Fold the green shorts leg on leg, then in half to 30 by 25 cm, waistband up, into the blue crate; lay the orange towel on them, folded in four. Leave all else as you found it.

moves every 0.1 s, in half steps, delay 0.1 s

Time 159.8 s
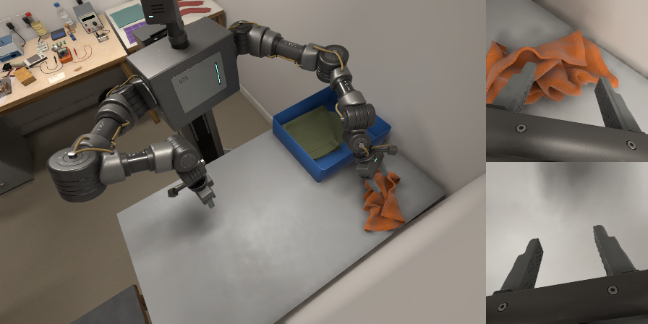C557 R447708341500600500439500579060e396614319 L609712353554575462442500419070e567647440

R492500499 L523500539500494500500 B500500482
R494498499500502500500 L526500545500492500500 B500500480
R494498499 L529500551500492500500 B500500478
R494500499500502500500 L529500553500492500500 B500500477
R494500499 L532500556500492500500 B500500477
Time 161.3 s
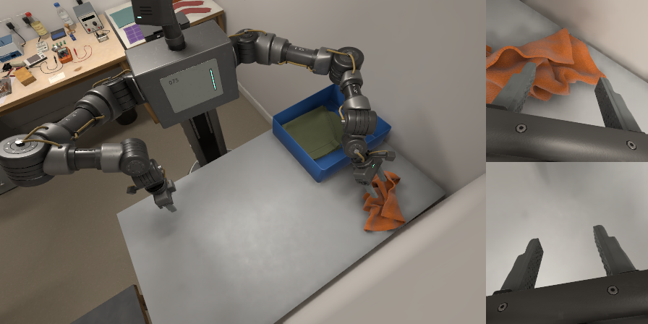C557 R414708340500600500462500593060e359614331 L606713348553574460440500420070e578647436

R504500499 L532500556500490500500 B500500482
R506500499500498500500 L531498552500492500500 B500500483
R508500499 L529498551500492500500 B500500485
R508500499500498500500 L528500547500492500500 B500500487
R508500499500498500500 L526500541500494500500 B500500490
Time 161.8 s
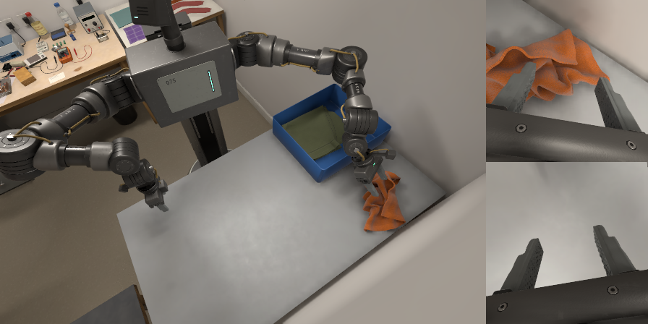C557 R407708341500600500467500595060e352614335 L607712350554574460441500420070e581647437

R508500499 L521500536502494500500 B500500492
R510500501500498500500 L518500532 B500500494
R510500501 L513500524500496500500
R510500499500498500500 L513500521
R508500499500498500500 L508500515500498500500
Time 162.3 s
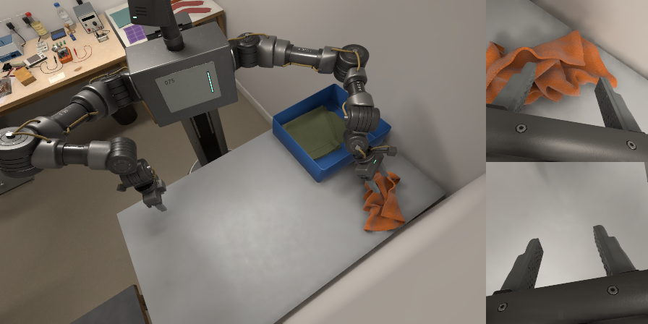C557 R406708341500600500469500595060e351614337 L609712353554574461442501419070e583647439

R506500499 L506500511500498500500
R504500499500498500500 L503500508
hold
hold
hold
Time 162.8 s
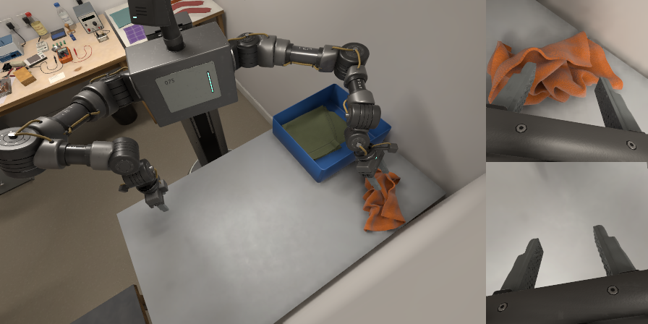C557 R408708341500600500467500594060e352614336 L611713356555574462443500418070e583647442

L502500502502504500480
L502500502506508499500
L504502503510512497500
L506504501514516496500
L508506503518520496500
L511504505520524495500
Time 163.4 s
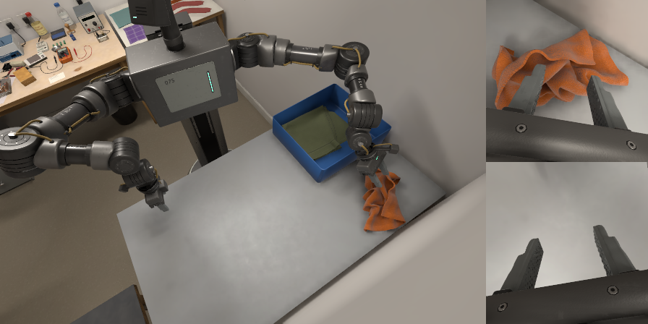C557 R408708341500600500467500594060e352614336 L611713356554576463437506422050e583647442

L511506507521528493500
L513506506523530493500
L513506506523530493500
L511504505523528493500
L511506507523528493500
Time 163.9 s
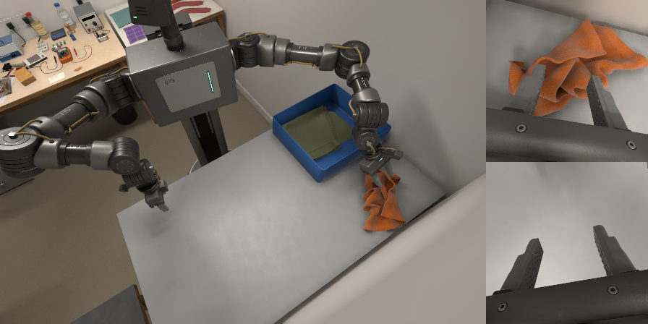C557 R408708341500600500467500594060e352614336 L614715357549580465422522442050e583645442

L511506507524530495500
L513506506524530495500
L513506506523530493500
L513506506525528493500
L513506504525528493500
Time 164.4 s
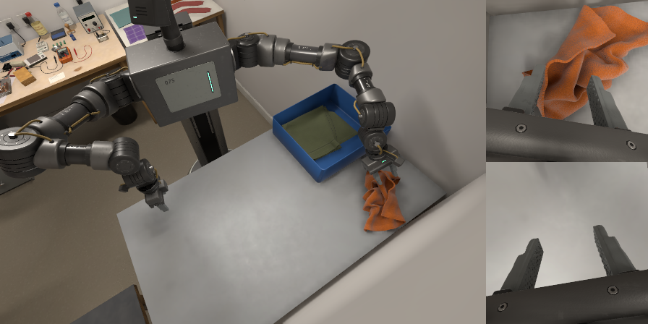C557 R408708341500600500467500594060e352614336 L617716359546583469412536468050e583644440

L513506504523530493500
L511506507523530493500
L511506507524530495500
L513506504524528495500
L513506506523528493500
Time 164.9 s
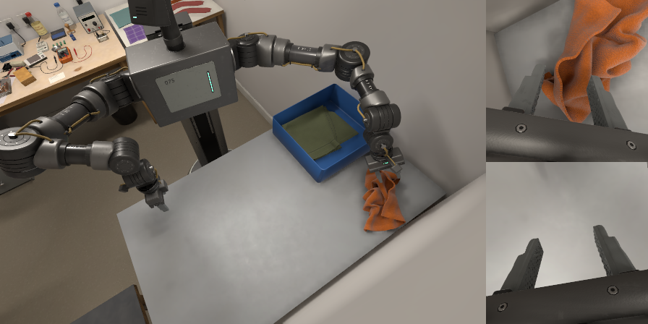C557 R408708341500600500467500594060e352614336 L620718360544586475411545497050e581642435

L511506505521526493500
L509504505520522495500
L509504505516518496500
L506502503512516496500
L504502503508512497500
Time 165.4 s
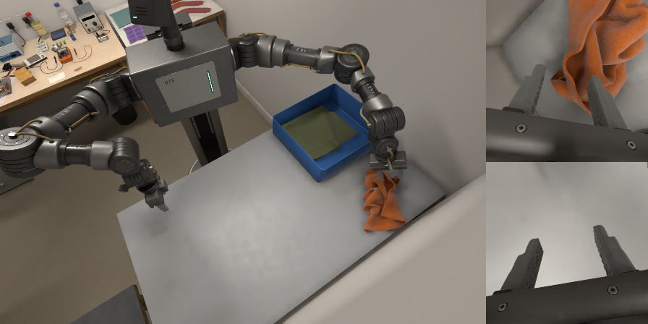C557 R408708341500600500467500594060e352614336 L623719361543588481415547524050e579641431

hold
hold
hold
L502504500500500500486
L504508499
L508512497
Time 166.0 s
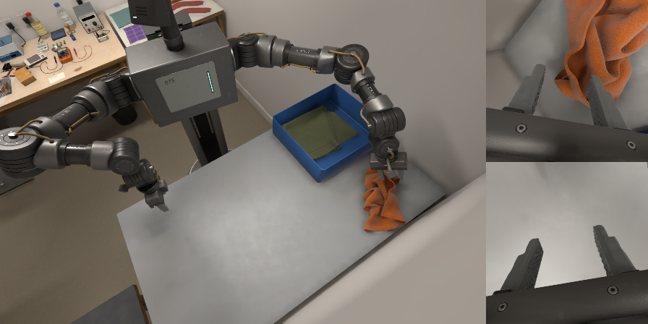C557 R408708341500600500467500594060e352614336 L624720362544588482418547532050e579641430

L510516497
L511522494
L513526494
L513526494
L514526496
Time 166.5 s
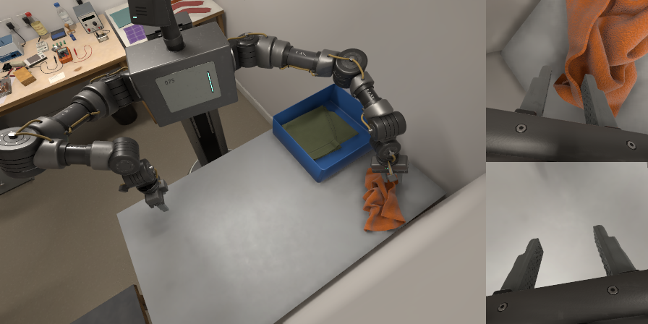C557 R408708341500600500467500594060e352614336 L626724361544588483418547532036e578644428

L514526496
L513526494
L513528494
L513526494
L512524496
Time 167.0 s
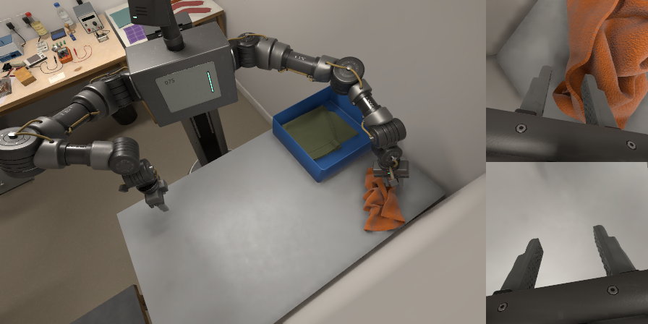C557 R408708341500600500467500594060e352614336 L630731359544588483418547532036e576649424

L509518495
L508516497
L504510497
L504506499
L500502500
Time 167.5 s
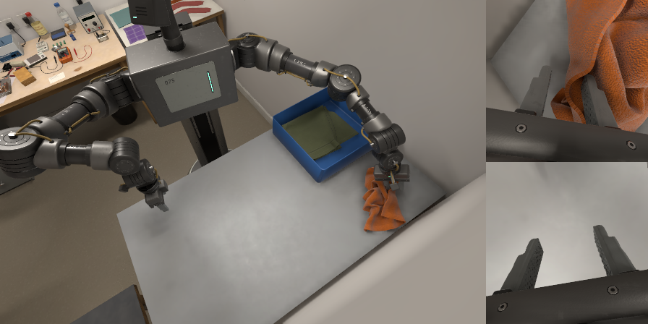C557 R408708341500600500467500594060e352614336 L632736358544588483418547532036e574653421

hold
hold
hold
L500500500500500500464
hold
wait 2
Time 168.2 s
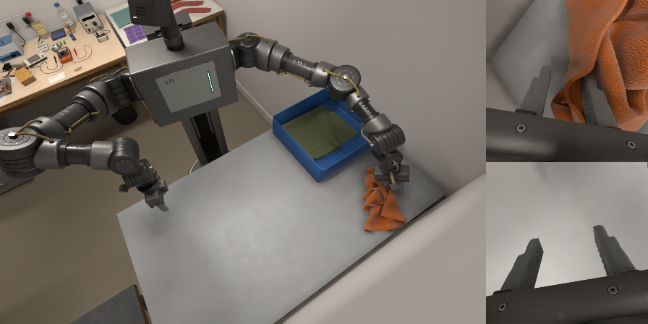C557 R408708341500600500467500594060e352614336 L632736358544588483418547532031e574653421

hold
hold
hold
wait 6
L498492500500498500500
L494484501500496502500
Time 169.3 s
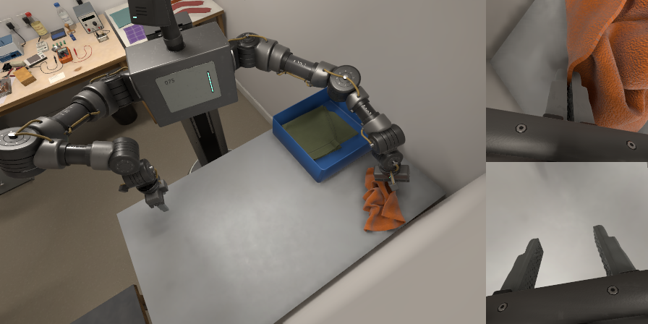C557 R408708341500600500467500594060e352614336 L632736358544588483418547532003e574653421

L492474501498492502500
L488466502496490503500
L486458500497488504500
L482454500497488506500
L475446497495486507500
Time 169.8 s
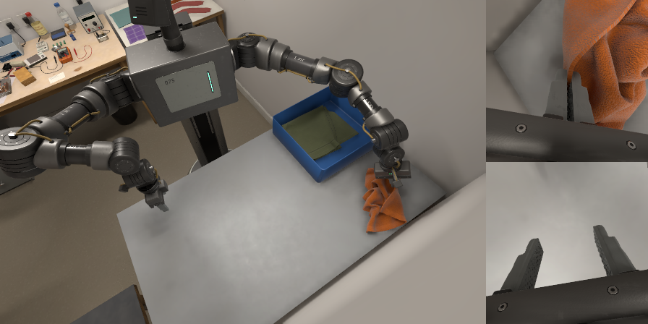C557 R408708341500600500467500594060e352614336 L630728358543589484415545525003e575649422

L469442496495484505500
L459440491493480507500
L450444488493480507500
L441450483493478509500
L437456478493480509500e490470483
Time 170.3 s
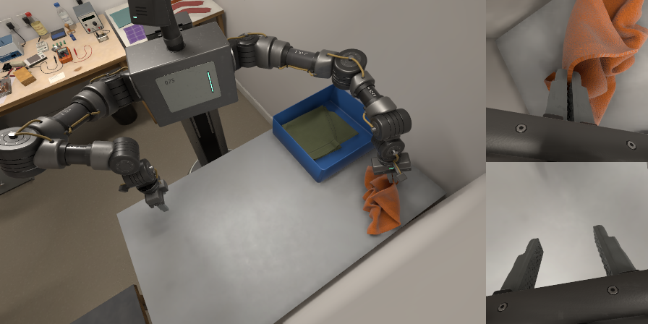C557 R408708341500600500467500594060e352614336 L620715357540590485410542510003e576641424

L432462475493478509500e485472478
L430466475495480507500e483472476
L428472473495480507500e478468471
L428474473493478509500e476460471
L428476473493478509500e475460475
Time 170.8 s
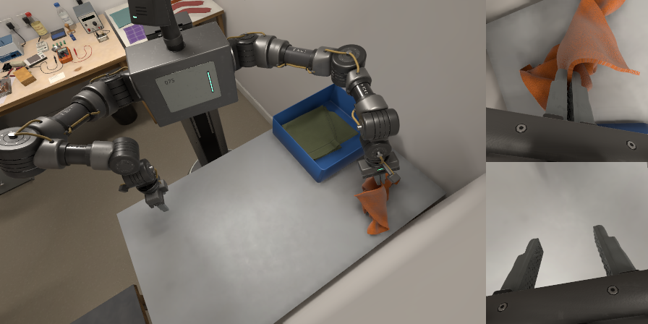C557 R408708341500600500467500594060e352614336 L603706351537592487407536491003e572634419

L428476475493478509500e472458473
L424480476493480509500e470458472
L424480476493480507500e468458474
L426482477493480507500e469460476
L426482477493478509500e468468474
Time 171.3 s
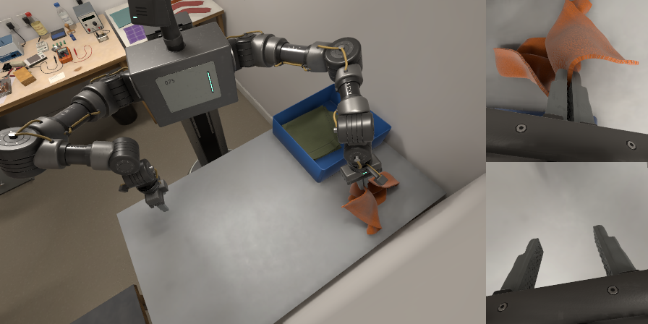C557 R408708341500600500467500594060e352614336 L585701344533594487408529473003e565623413

L424482478493478509500e466468474
L422484478493478509500e466474474
L422486478493480507500e467476476
L423486480493478507500e465476476
L423486482493478509500e467478476
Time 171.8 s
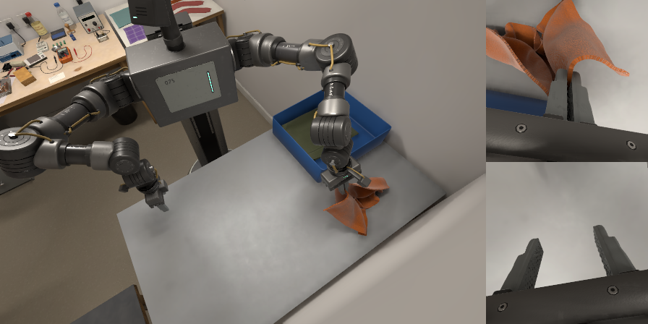C557 R408709341500600500467500594060e352614336 L568698340529595487412521457003e557616406

L423486480493478509500e463476477
L423488480493480509500e463478477
L423488480493480507500e463484477
L423488482493480507500e467490478
L421490482493478509500e467494478
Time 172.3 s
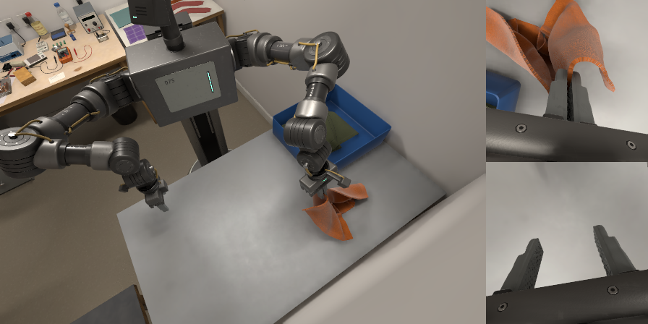C557 R408708341500600500467500594060e352614336 L548694335525596486421512440003e548611401

L427490481493480509500e461484479
L431488483493482507500e461482481
L440490486495484507500e466486484
L446492487495486507500
L456492490495488505500
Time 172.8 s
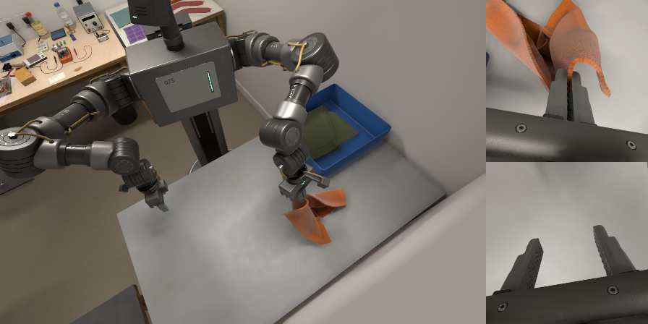C557 R408709341500600500467500594060e352614336 L531692331521597485431504428003e539608396

L462494491497490504500
L471496494496492503500
L477496495498494502500
hold
L496498499
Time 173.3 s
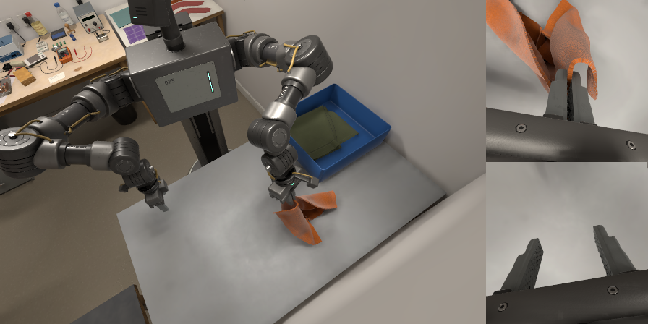C557 R408708341500600500467500594060e352614336 L523691329520597484436500423003e535608393

L500500500500498500500
hold
hold
hold
hold
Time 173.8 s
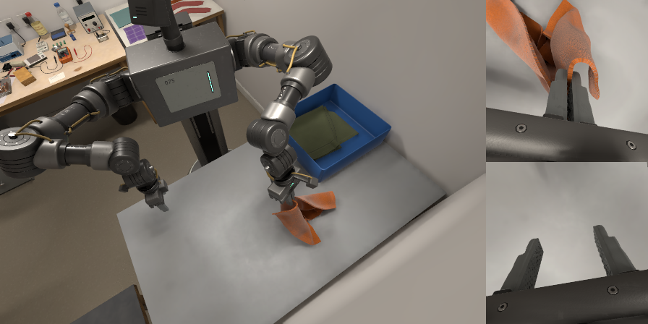C557 R408708341500600500467500594060e352614336 L523691329520597484437500423003e534608393

hold
hold
hold
hold
hold
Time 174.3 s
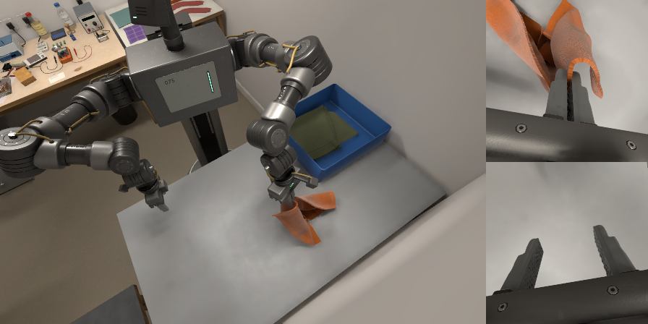C557 R408708341500600500467500594060e352614336 L523691329520597484437500423003e534608393

hold
hold
hold
hold
L496496503500496500500
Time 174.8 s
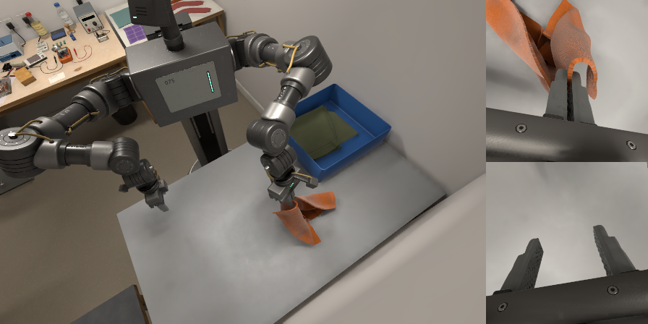C557 R408708341500600500467500594060e352614336 L523691329520597484437500423003e534608393

L491494505500492502500e494490503
L485488508499488504500e490482503
L481486513499484504500e488480504
L478482515501478504500e486482502
L474480518501474506500e482478502
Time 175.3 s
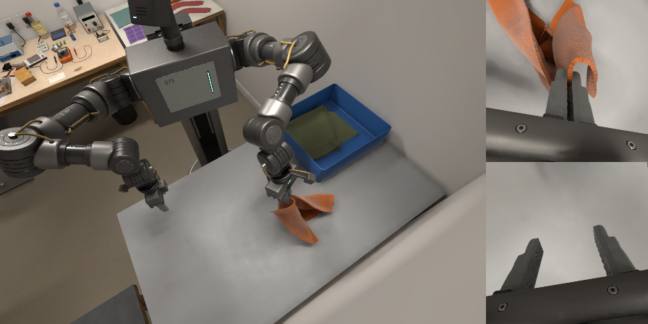C557 R408708341500600500467500594060e352614336 L520689331519597485444499417003e533605394

L468474518501470508500e478472505
L464474521501468508500e478474505
L462472521501466508500e479474507
L463472523501466508500e479472507
L465470523501466508500e483474508
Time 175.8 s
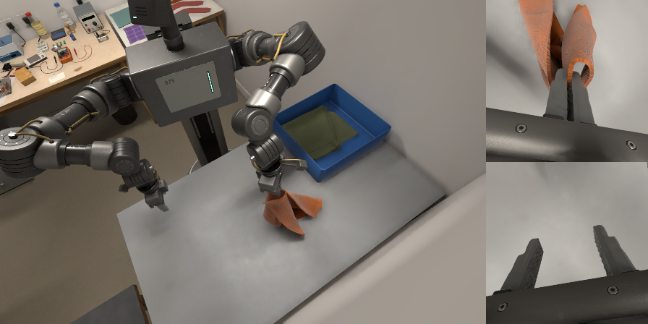C557 R408708341500600500467500594060e352614336 L512683335517598490467496406003e528599395

L465472523501466508500e483474508
L465472523501466508500e483474510
L463472523501466508500e485476510
L462472521501466510500e487478512
L462472521501466510500e486476514
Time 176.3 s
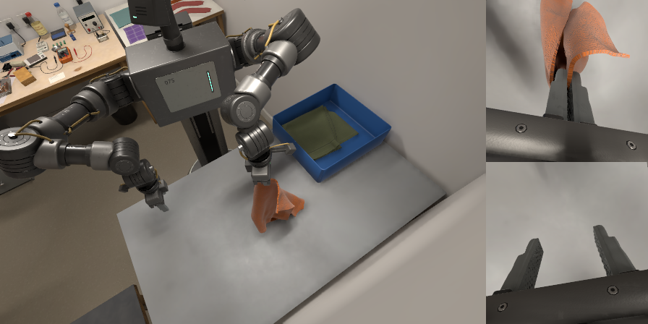C557 R408708341500600500467500594060e352614336 L503676341512599495496496400003e524592397

L464472521501466508500e490478513
L465472523501466508500e495484511
L465472523501466508500e496482513
L465472523501466508500e492480515
L466474521501468508500e494482513
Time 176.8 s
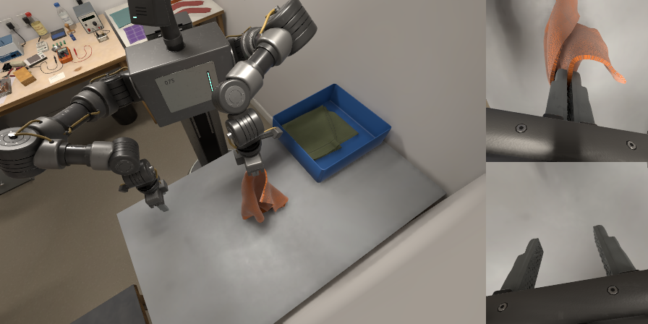C557 R408708341500600500467500594060e352614336 L494669346506600499525497403003e522588400

L470478518501472508500
L476480515501476506500
L479484513501480506500
L485488510501484504500
L487492508500488502500e497490506
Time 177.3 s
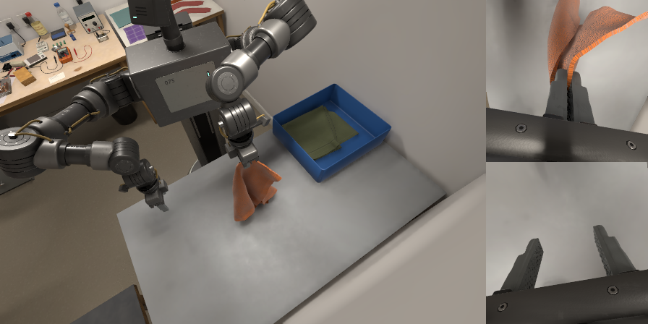C557 R408708341500600500467500594060e352614336 L487664350501600500544500410003e521585403

Le493490507
hold
L500498500
hold
hold
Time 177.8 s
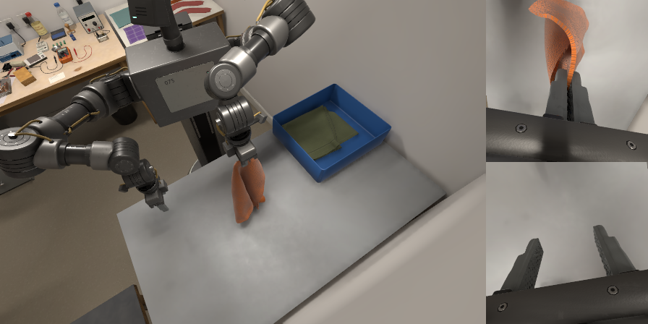C557 R408708341500600500467500594060e352614336 L486663351500600500548500412003e521583404

hold
hold
hold
hold
R500496500 L500496500
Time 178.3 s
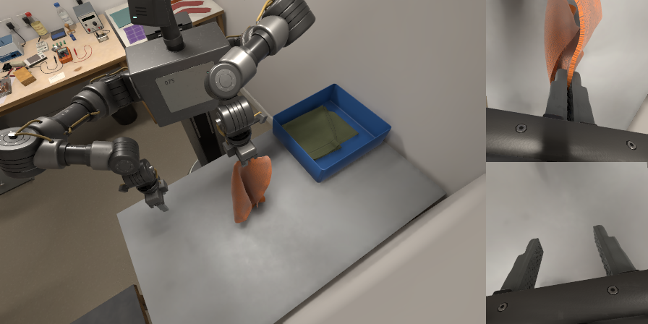C557 R408708341500600500467500594060e352614336 L486663351500600500548500412003e521583404

R500484500e500486500 L500484502e502486500
R500470500e500470500 L500468502e502470500
R500456502e500456500 L498454502e502456502
R500446502e498448502 L500446500e498450502
R500444502e498448502 L500444500e498448502
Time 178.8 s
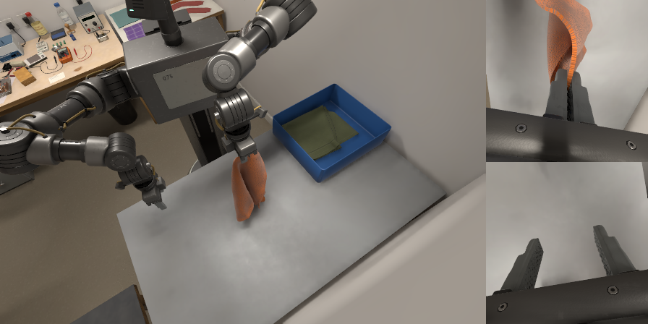C557 R408703341500600500467500594060e352609336 L486658351500600500548500412003e521578404

R500446500e498448502 L500446500e498448502
R500452500e500452500 L498452500e500452500
R500450500e500452500 L500452500e500452500
R500452500e500452500 L500454500e502452500
R500452500e500452500 L500452502e502452500
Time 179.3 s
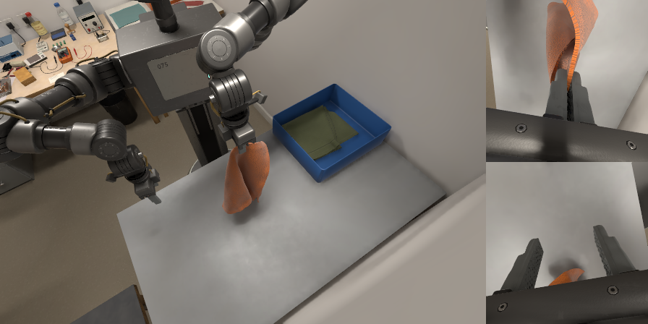C557 R408690341500600500467500594060e352596337 L486645351500600500548500412003e520566404

R500454500e502452500 L500452502e502452500
R500450500e500452500 L500448500e500450502
R500454500e502454500 L500454500e500452500
R500464500e504460497 L500464500e504458497
R500480502e503476496 L500480500e505474495
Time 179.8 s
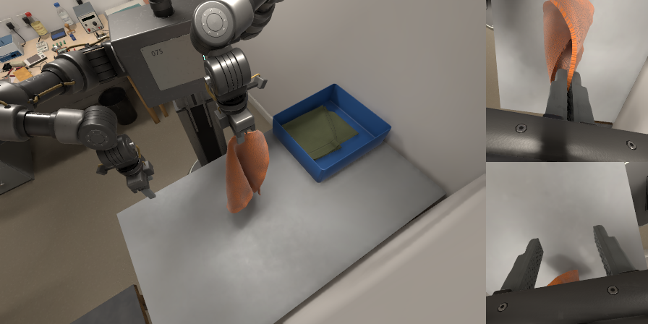C557 R408677341500600500467500594060e352585337 L486632351500600500548500412003e520554404

Le504490497
hold
hold
R500498500
hold
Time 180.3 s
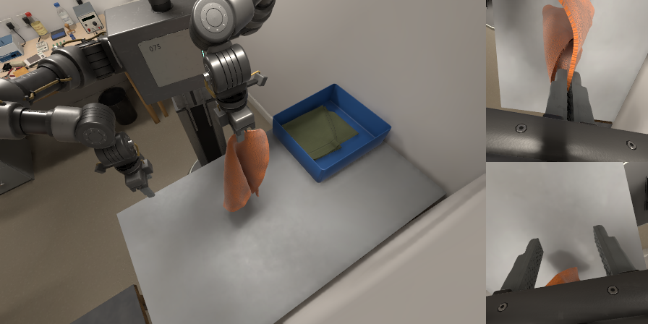C557 R408676341500600500467500594060e352582336 L486631351500600500548500412003e521551404

hold
hold
hold
hold
hold
